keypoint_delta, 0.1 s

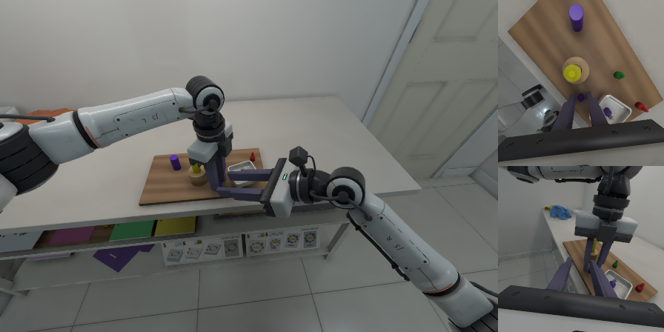R -50 377 318, -86 38 35, 38 1 92, 45. L -88 440 377, 0 100 0, 39 0 92, 29. Camera 472, 0 70 71, 100 0 0

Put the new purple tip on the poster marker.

R500500500 L500500500489499474511500526
